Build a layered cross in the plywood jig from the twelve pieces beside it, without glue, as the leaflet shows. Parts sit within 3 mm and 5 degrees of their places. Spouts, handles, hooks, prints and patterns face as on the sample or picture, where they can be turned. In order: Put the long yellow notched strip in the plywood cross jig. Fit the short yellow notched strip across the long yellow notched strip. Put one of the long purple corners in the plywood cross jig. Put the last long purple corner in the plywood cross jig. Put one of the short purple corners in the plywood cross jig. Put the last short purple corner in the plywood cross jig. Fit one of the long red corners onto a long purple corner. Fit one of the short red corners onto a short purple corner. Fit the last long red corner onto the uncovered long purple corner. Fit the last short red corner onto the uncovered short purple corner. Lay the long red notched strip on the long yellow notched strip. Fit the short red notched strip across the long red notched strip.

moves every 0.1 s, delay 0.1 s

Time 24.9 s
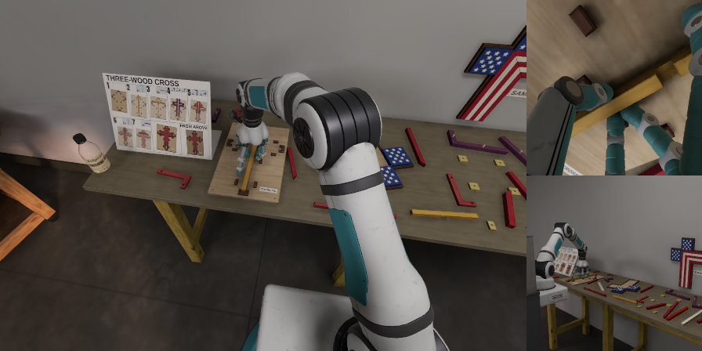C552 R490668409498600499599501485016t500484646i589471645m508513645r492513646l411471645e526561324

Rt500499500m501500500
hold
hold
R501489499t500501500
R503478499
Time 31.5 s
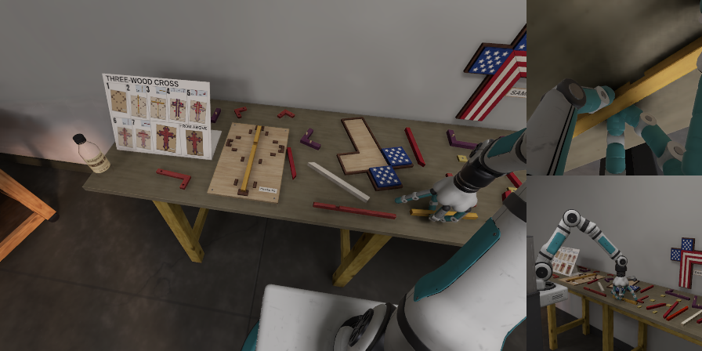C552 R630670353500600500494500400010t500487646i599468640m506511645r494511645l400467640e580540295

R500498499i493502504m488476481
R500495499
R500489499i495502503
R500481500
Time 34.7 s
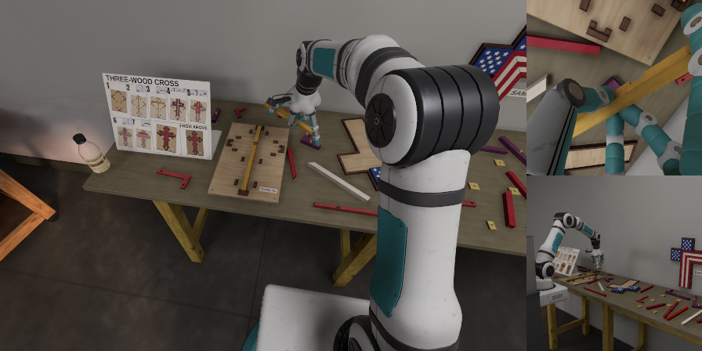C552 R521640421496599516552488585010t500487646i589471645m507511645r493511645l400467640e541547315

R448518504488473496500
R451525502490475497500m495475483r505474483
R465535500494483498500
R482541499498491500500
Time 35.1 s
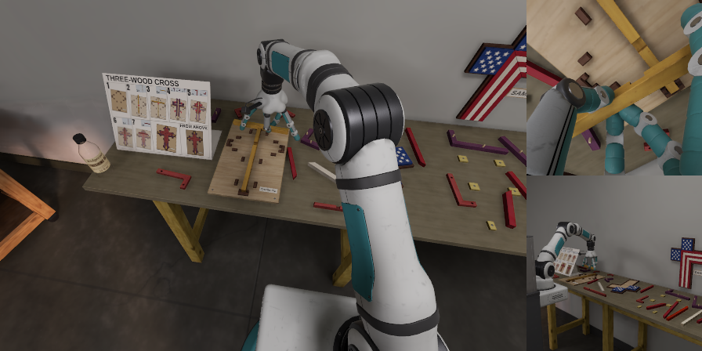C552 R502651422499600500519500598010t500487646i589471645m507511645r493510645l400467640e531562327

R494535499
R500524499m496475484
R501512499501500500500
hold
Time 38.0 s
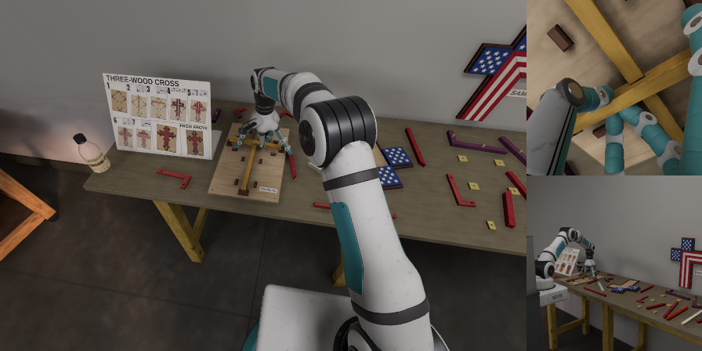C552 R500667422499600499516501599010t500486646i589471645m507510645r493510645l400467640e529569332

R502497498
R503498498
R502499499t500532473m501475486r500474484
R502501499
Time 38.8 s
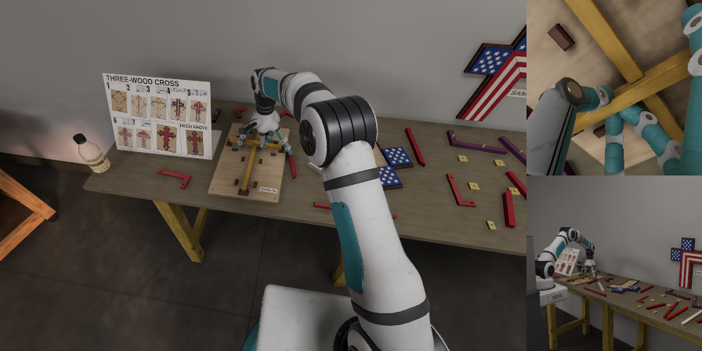C552 R500667422499600499516501599010t500486645i589471645m507510645r493510645l400467640e529569332

R500501499
R500497499
R500496499499500498500
R500495499498500495500m502475486r499474485
R501496500498500495500
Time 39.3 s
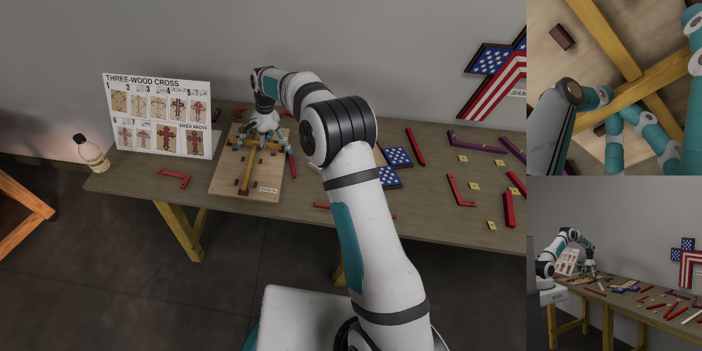C552 R500666422501600497516502599010t500486645i589471645m507510645r493510645l400467640e528570332

R501496500499500496500
hold
R501498499500500499500
R501498499
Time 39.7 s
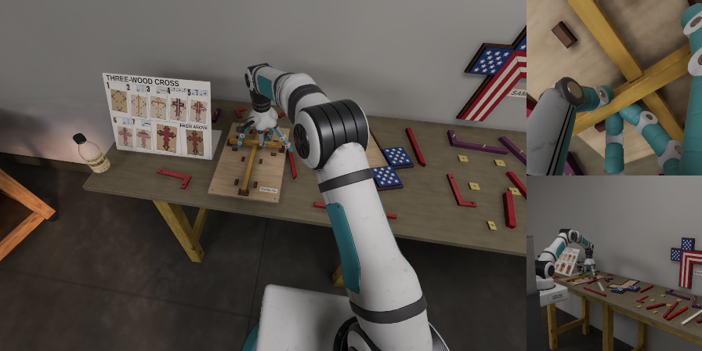C552 R500666422506600496516503599010t500486646i589471645m508510645r493510645l400467640e527572332

hold
hold
R502499499500501502500
R502500499499501505500t500533473m502475487r498474486
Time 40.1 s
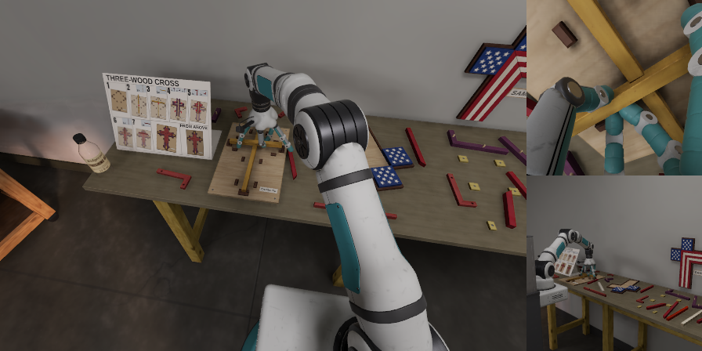C552 R500666422506600496516503599010t500486646i589471645m508510645r493510645l400467640e528571332

hold
R501501499
hold
R501501499
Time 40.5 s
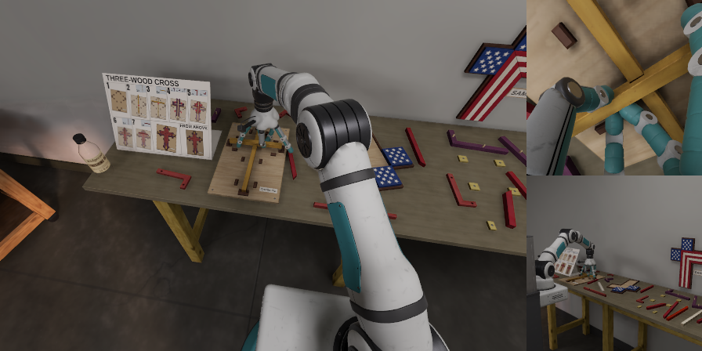C552 R500666422502600495517505598010t500486645i589471645m508510645r493510645l400467640e528572333

R501502499
R500503499
R500504499
R501504499m503475487r497473485
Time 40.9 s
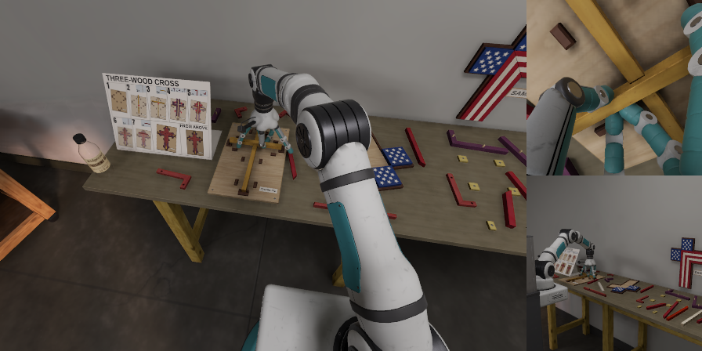C552 R500667422502600495517505598010t500486645i589471645m508510645r493510646l400467640e528572333

R501504499
hold
R501503499
hold
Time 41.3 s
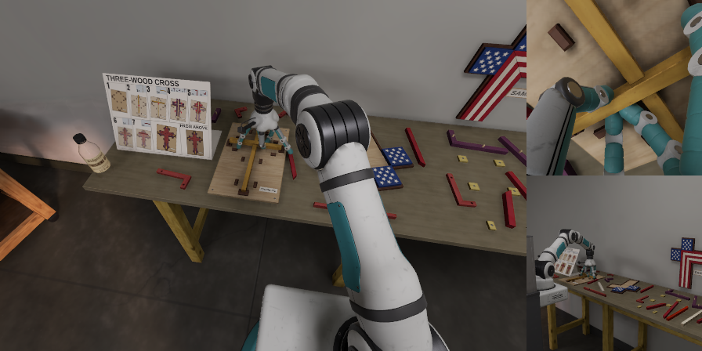C552 R500668422502600495517505598010t500486646i589471645m508509645r493510645l400467640e528572333

R501499499
hold
hold
hold
R501499499
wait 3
Rt500532475m502477488r498475486
Rt500517490m500489495r499487494
Rt500499500m500499500r500499500
Rm501500500r499500500
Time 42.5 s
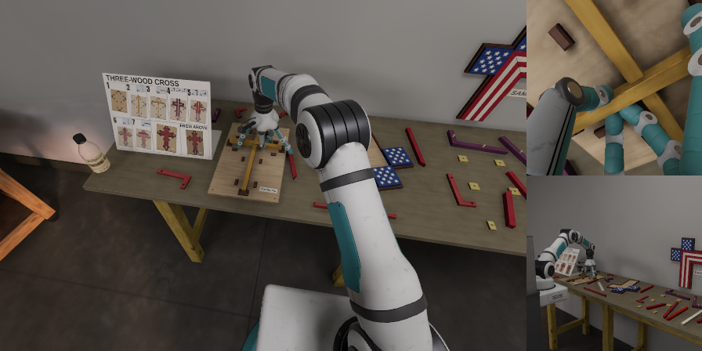C552 R500667422502600495517505598011t500484646i589471645m507510646r493510646l400467640e528572333

Rt500500499m501500500r499500500
Rt500501499m501501500r499501500
Rt500500499i502499499m502501499r498502499l499500499
Rt500499499m502502499
Rm502502500r498501500
Rm501501500
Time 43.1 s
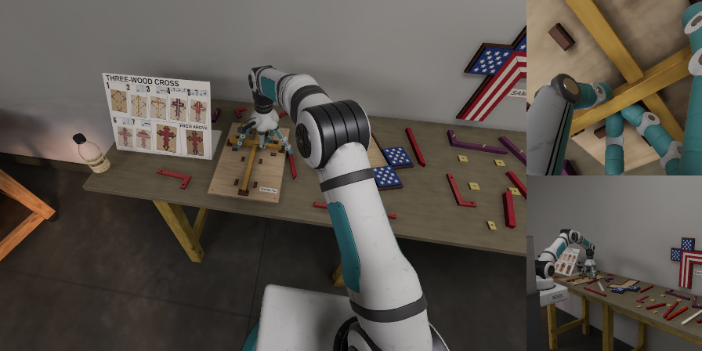C552 R500668422502600495517505598018t500482645i590471644m510513645r491513645l400467639e528572333

hold
Ri504499498r500501500l498499499
Rt500500501i509497495m501501501r500501500l495498496
hold
R501493499i509497494r499501501l496499496
R501486499t500499501i516495488m500501501r499501501l493498494
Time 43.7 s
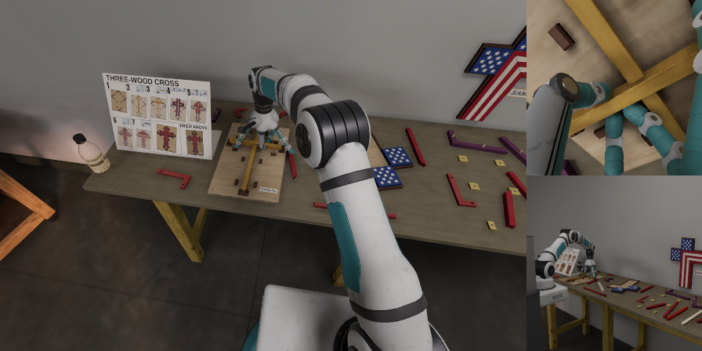C552 R500667422502600495517505598019t500482646i598468640m511514646r490514646l398467638e528572333

R500484498t500503501m498498501r501498501l490497491
R498489498t500505500i509497493m497497500r503497500
R494494499501500501500t500506500m497496500r503496500
R491497499502500501500t500506500m497496500r503496500
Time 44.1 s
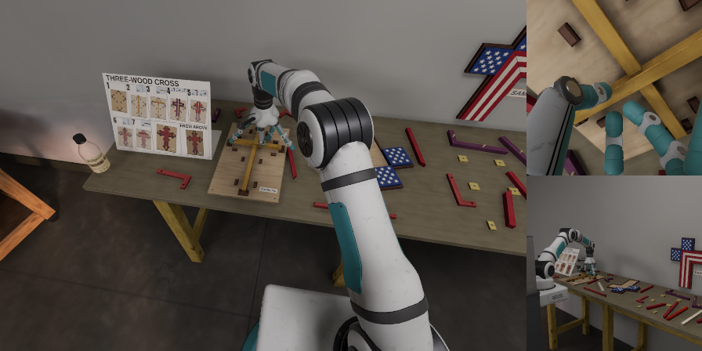C552 R499662422502600495517505598015t500485647i613463629m509512647r491512647l393465634e528570332

R489499498503500501500t500505500m497496500r503496500
R488499498503500501500t500506500m497495500r503495500
R489499498503500501500t500506499m496495499r504495499
R492499498t500505500m495494502r505494502
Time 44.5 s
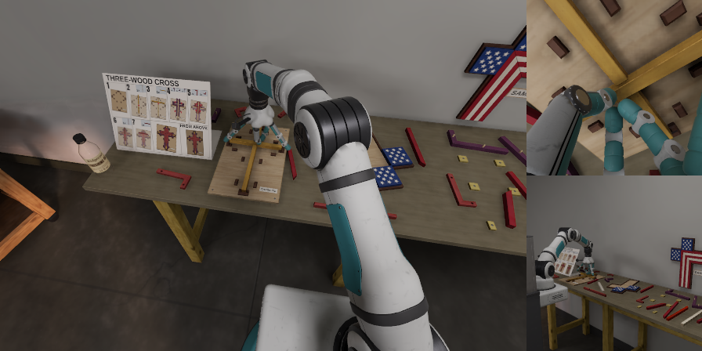C552 R494662422500600499517501599004t500492647i613463629m507508648r493508648l392465634e527569330

R495500499t500505497i499500501m495494498r505494498
R498502499t500516490i496501503m488486488r512486488l498499498
R500504498t500518488i494502505m487485487r513485487l503501502
R501504498t500512494i494502505m490490493r510490493l508503506
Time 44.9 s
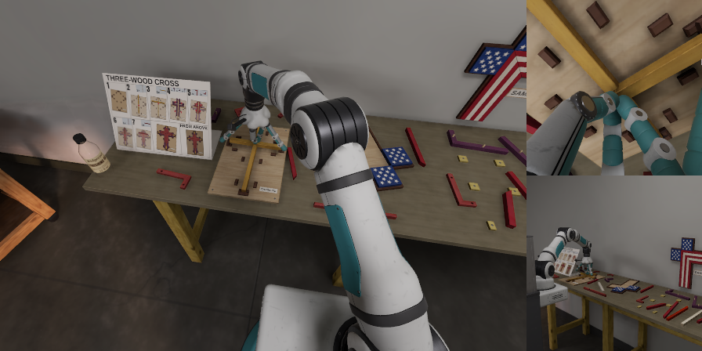C552 R492663422500600500517500599000t500496646i610464631m506505649r494505649l393465634e526569330

R501505498t500504498i494502505m494496497r506495497l509503507
R502506498500500500500t500502499i494502505m495497498r505496498l501500501
R502507498t500502498i494502504r505497497l495498496
R502507498l493498495
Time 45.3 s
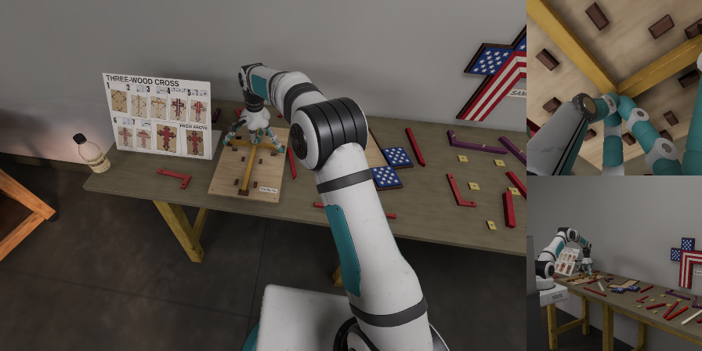C552 R492664422500600500517500599000t500495647i603466637m507505650r494505650l402468641e526569331

R501508498l494498495
Rl494498496
Ri501500500r505498498
Rt500503498i501500499
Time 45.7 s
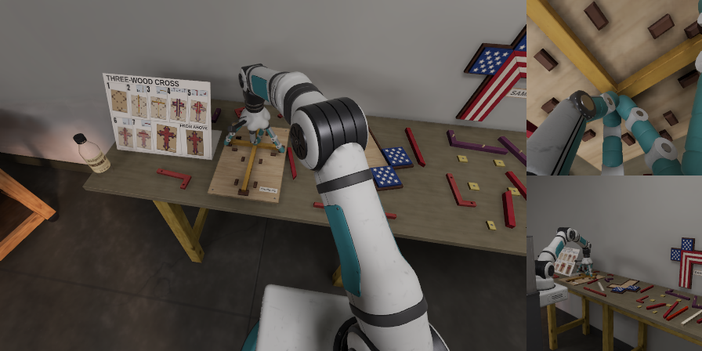C552 R492664422500600501517499599000t500494647i600467639m506504649r494505649l397466637e526569331

hold
R502509497m496499498r504498498l501500500
R502511496
R502513496t500503498i501500500l502501501
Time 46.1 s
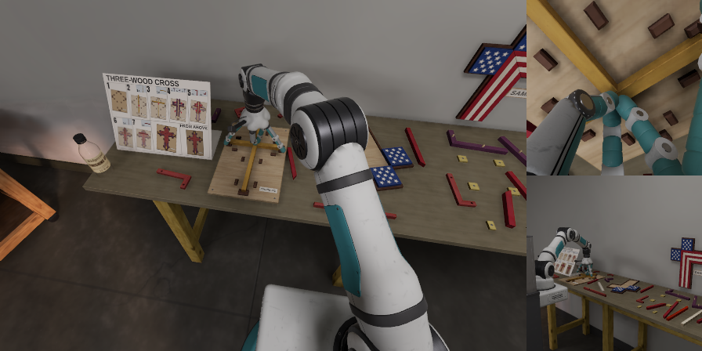C552 R492664422500600501517499599000t500494646i601467638m507504649r494504649l396466636e526569331

R502515495l502501502
R502517495
R502519494t500503498
R502520494l501500500
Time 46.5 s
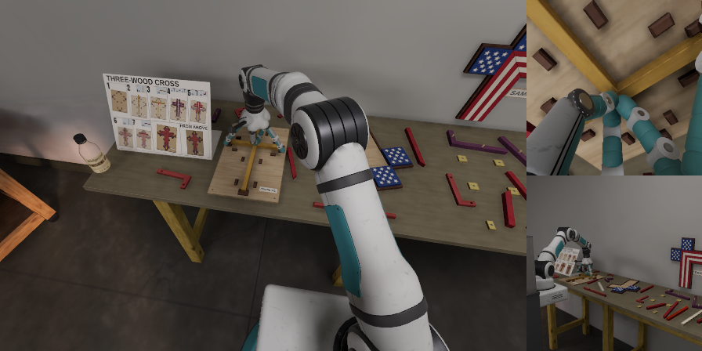C552 R492664423500600503517497599000t500493646i602467638m507504648r494504648l398467638e526569331

Rt500503498r503500499l500500499
Rl500500499
Rm496500499l499500500
Rt500502498l500500501
R502517495m496501499l501500501
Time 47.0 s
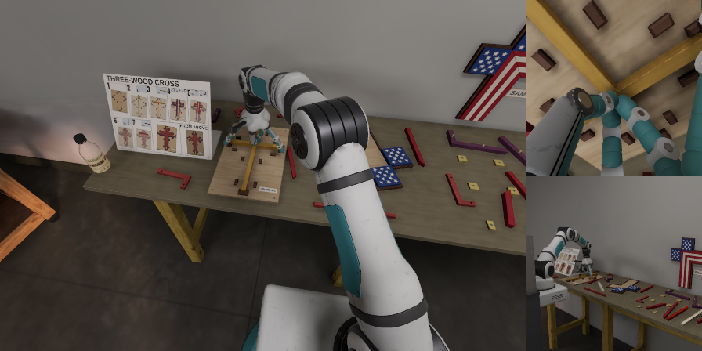C552 R492664423500600503517497599000t500493646i601467638m507504648r494504648l397467637e525569331

R502512496l501500500
R502507496l499500499
R501502497l500500499
R501495498
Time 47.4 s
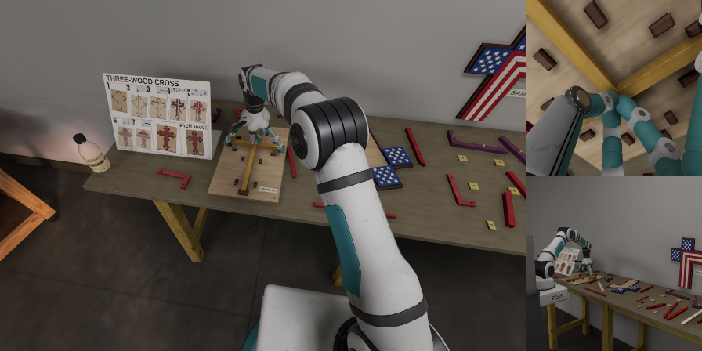C552 R492664422500600501517499599000t500493645i601467638m507505648r494505648l398467638e526569331

R501487498
R508475498501500501500
R518468497503500501500
R530470496508500502500t500499500i501499499m497501499r502501499l498500500
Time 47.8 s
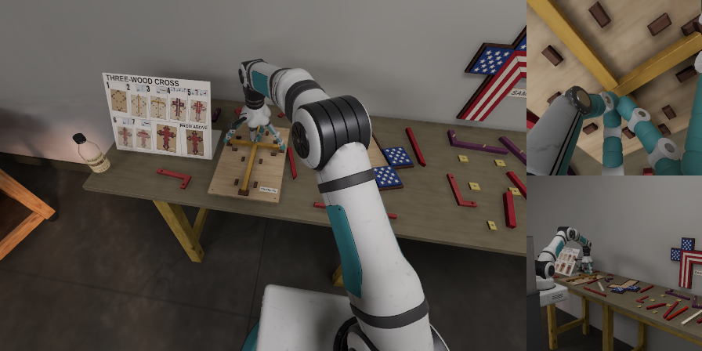C552 R494657421499600502517499599000t500494645i601467638m507505649r494505649l399467638e529563327

R541480495513501504500t500491501i506498496m502508500r497508499l496499498
R549488493518501504500t500483501i510497492m509517501r492515499l492497494
R554495492522501503500t500483501i509497492m510518501r491515499l491497492
R555498492524501502500m507510499
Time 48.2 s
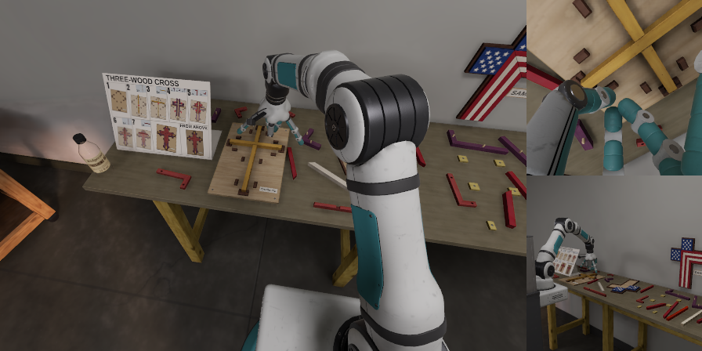C552 R512650420494597523518478596021t500481646i609465633m511515649r490514647l393465634e540546313

R556500492523501501500t500496501i502499498m502503498r497504500
R555500493520501499500m500499498
R551500494514502497500t500501500
R543500495509502496500i504499496
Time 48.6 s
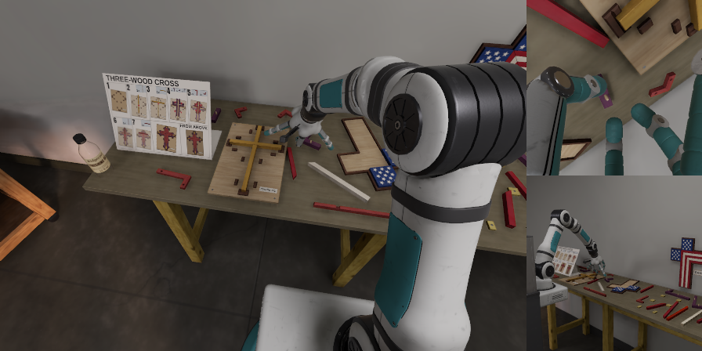C552 R536650419494585552520450584035t500475647i608465633m515521647r485521647l387464629e548538302

R532500496505502497500m500499500
R521500497502501498500r501499499
Ri502499498
R503500499t500501500m499499500r501499499
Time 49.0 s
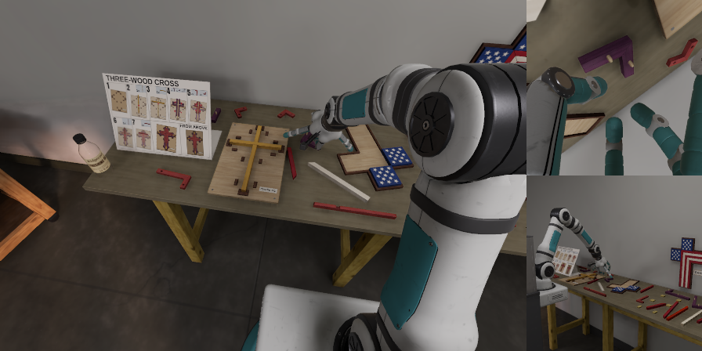C552 R548650418498582558519444580034t500475646i608465633m515520647r485520647l387463629e551537300

R501499499
hold
Ri504499496 B500499500
B502493500
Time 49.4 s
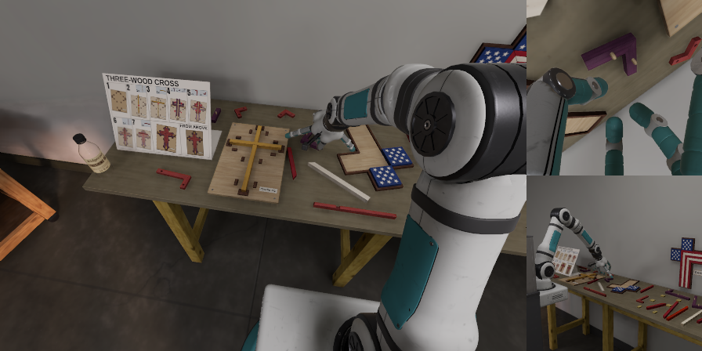C552 R548650418499582558519444580032t500476646i608465634m514519647r486520646l387463629e551537300

B505483499
B508472499
B511463499
B513455499
